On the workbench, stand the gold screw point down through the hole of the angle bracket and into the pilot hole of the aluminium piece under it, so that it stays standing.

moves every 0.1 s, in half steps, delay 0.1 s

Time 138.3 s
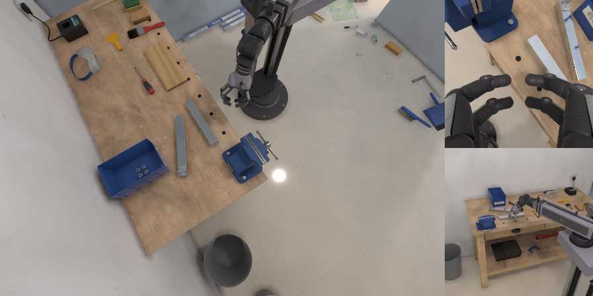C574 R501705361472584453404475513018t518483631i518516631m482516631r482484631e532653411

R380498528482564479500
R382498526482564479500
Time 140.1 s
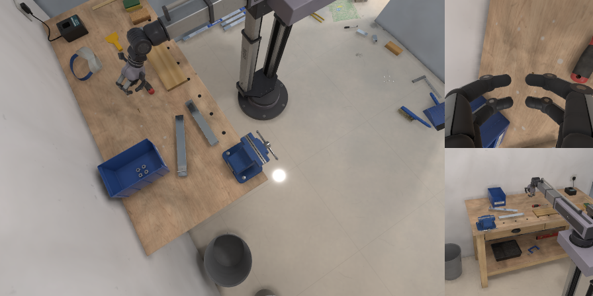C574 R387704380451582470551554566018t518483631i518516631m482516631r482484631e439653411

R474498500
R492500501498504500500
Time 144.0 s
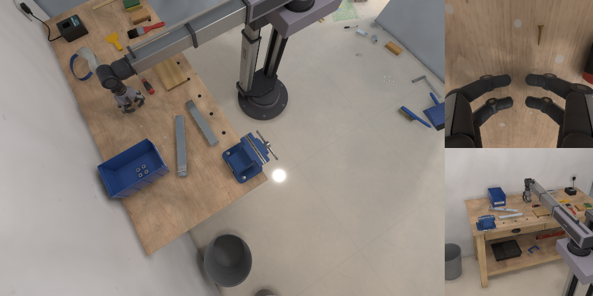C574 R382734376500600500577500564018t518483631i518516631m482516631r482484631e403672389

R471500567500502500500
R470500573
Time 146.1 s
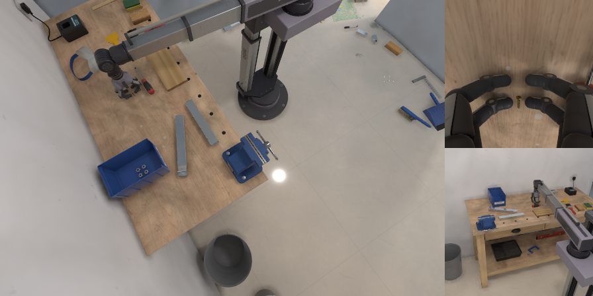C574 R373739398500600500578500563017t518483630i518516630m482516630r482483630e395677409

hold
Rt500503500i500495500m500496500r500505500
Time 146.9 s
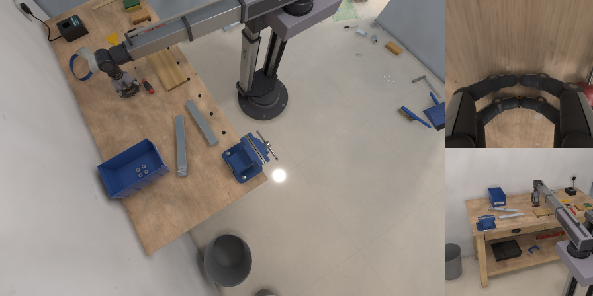C574 R373739398500600500578500563000t518492630i518507630m482508630r482492630e395677409

Rt500499500i500499500m500499500r500501500
Rt500501499i500497498m500496498r500504498
Rt500501498i500495497m500495497r500505497
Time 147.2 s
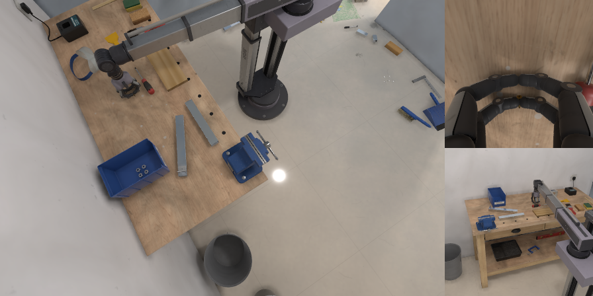C574 R373739398500600500578500563000t518493630i518506630m482508630r482493630e395677409

hold
Ri500496498r500505498
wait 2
R500498500
R500486500e500484498
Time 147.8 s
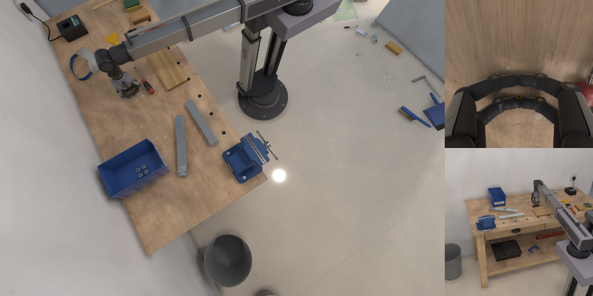C574 R373739398500600500578500563000t518493629i518505629m482507629r482493629e395677409

R500468500e500468498
R500454500e498458498
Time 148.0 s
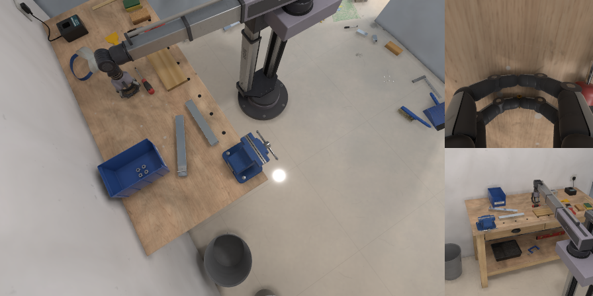C574 R373738398500600500578500563000t518493629i518505629m482507630r482493630e395676409

R500452500m500495498e498454498
R498460500e498460498
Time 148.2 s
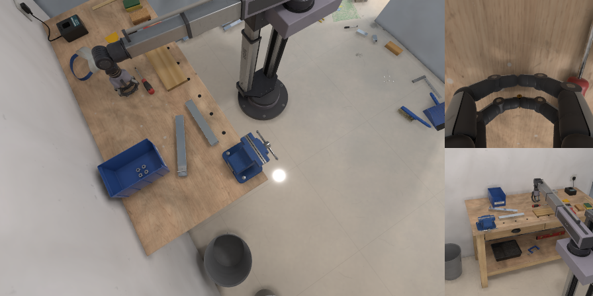C574 R373733398500600500578500563000t518493629i518505629m482507630r482493630e395672409

R500476500e498476498
R500492500
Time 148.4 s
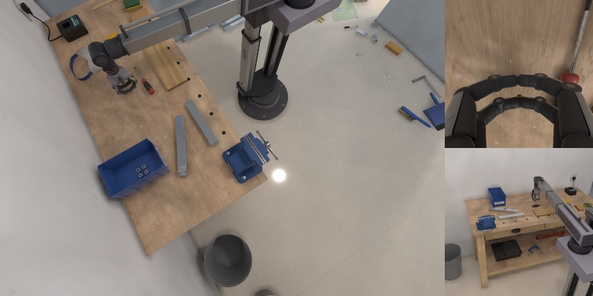C574 R373729398500600500578500563000t518493629i518505629m482507630r482493630e395667409

Rt500501500i500499500m500498499r500502499
hold
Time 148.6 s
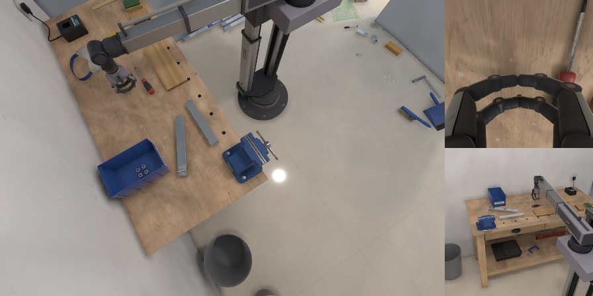C574 R373727398500600500578500563000t518493629i518505629m482507630r482493630e395666409

hold
R507500485494490500500i500498499
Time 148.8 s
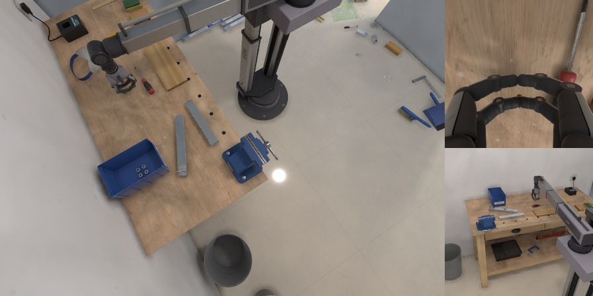C574 R373728398500600500578500563000t518492630i518506630m482507630r482493630e395666409

R514498469486478503500
R524496450479464508500
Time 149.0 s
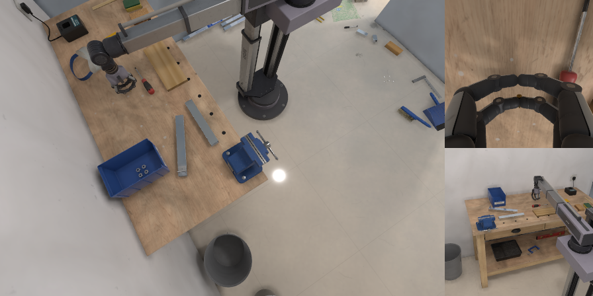C574 R373728397500600498576501565000t518492630i518506630m482507630r482493630e396666409

R531494433473452510500
R541488414465440515500
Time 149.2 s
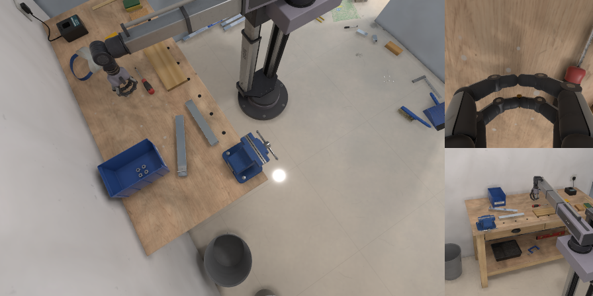C574 R375727392498600491568508573000t518492630i518506630m482507630r482493630e399666409

R548480402462436521500
R552470399460436527500
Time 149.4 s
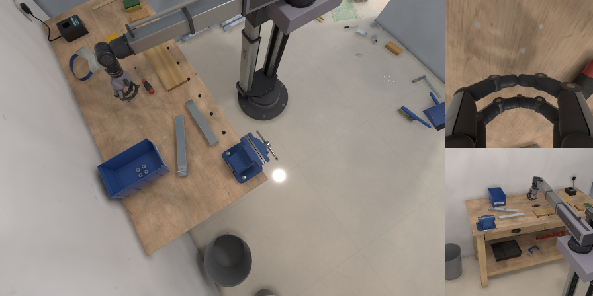C574 R379726383496598478550521584000t518492630i518506630m482507630r482493630e404666407

R556464399460438531500
R556460403463442533500
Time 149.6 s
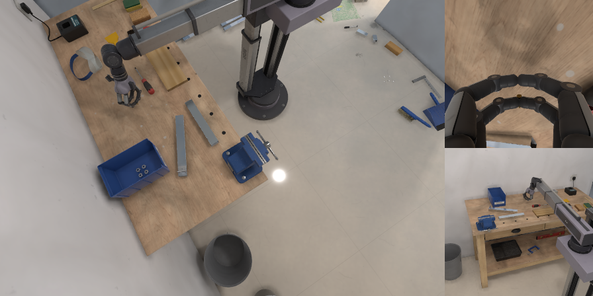C574 R385723371494593463526537589000t518492630i518506630m482507630r482493630e410666406

R557456407463446537500
R559450409463450539500
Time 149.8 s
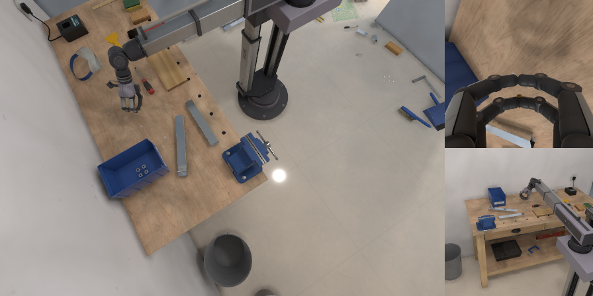C574 R390719361492586450502550586000t518492630i518506630m482507630r482493630e417666404

R561448411465454541500
R563444415465460545500
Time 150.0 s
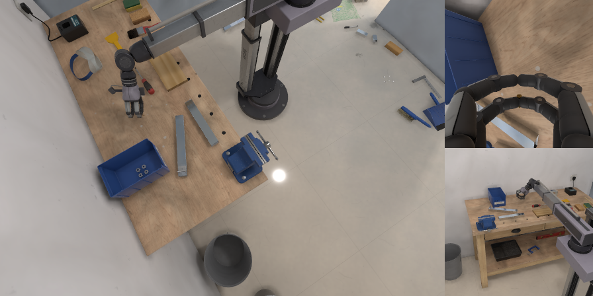C574 R397714350491578438479560577000t518492630i518506630m482507630r482493630e424666402

R564444419467464545500
R566440420468466547500
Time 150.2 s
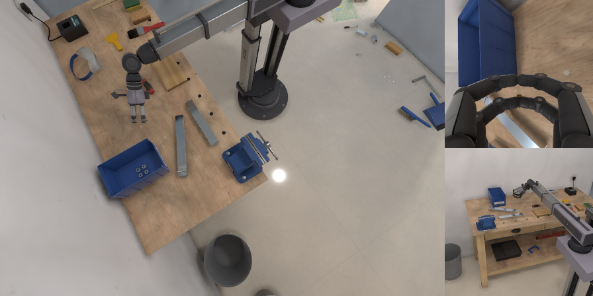C574 R403708341489568427458563565000t518492630i518506630m482507630r482493630e431666399

R566440420470470547500
R566438422470474547500
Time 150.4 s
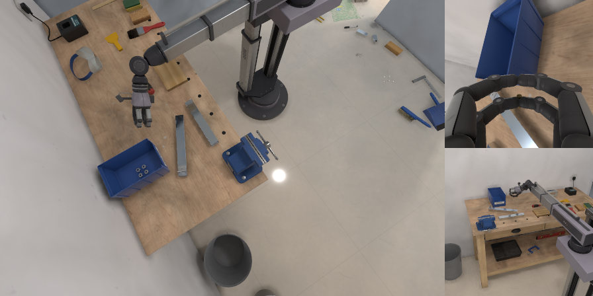C574 R410701332488557419439561552000t518492630i518506630m482507630r482493630e438666396

R568438424472478548500
R570438424472482548500
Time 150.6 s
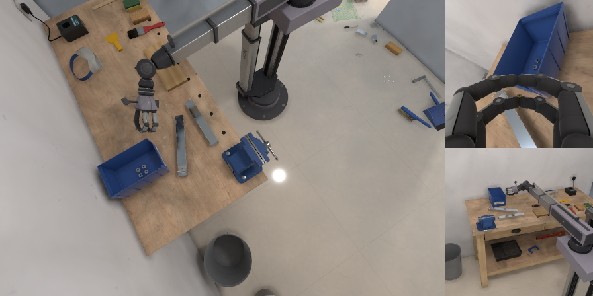C574 R417695323488547412425554539000t518492630i518506630m482507630r482493630e445666392

R570438426474486548500
R570440426476490548500
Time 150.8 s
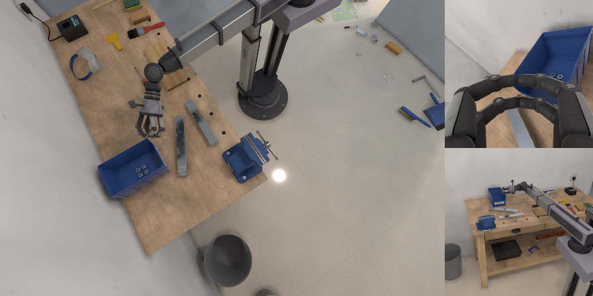C574 R425688315486536408414542529000t518492630i518506630m482507630r482493630e452666387

R572442426478492548500
R567448430479494544500
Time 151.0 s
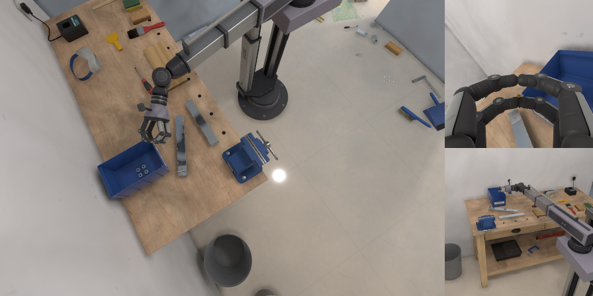C574 R432681307485525404407529523000t518492630i518506630m482507630r482493630e460666382

R555456439485498537500
R542468454488500527500
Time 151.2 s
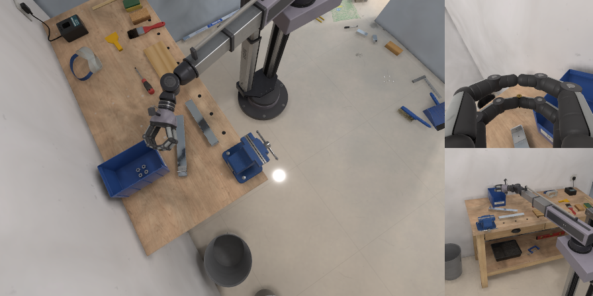C574 R439676299483516403403514519000t518492630i518506630m482507630r482493630e467666377

R531478467491500519500
R517488483495500510500
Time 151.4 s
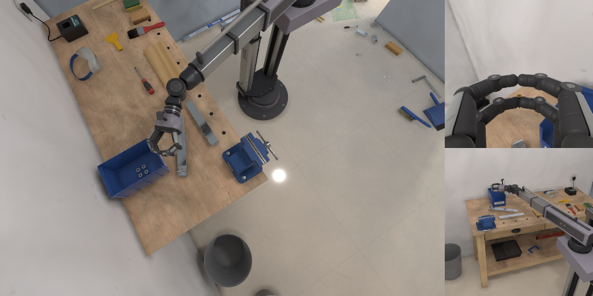C574 R444672294482510402402504519000t518492630i518506630m482507630r482493630e472666372

hold
R500500500
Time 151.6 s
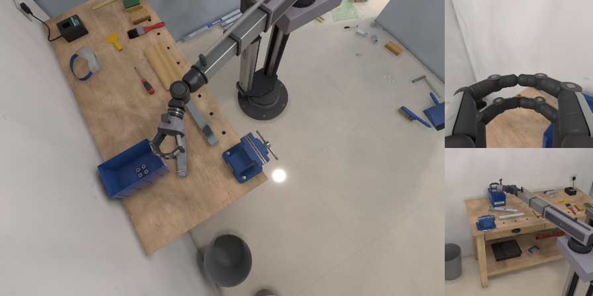C574 R446671291481507402402500519000t518492630i518506630m482507630r482493630e474666370

R500500500
hold
R498508500e498508500
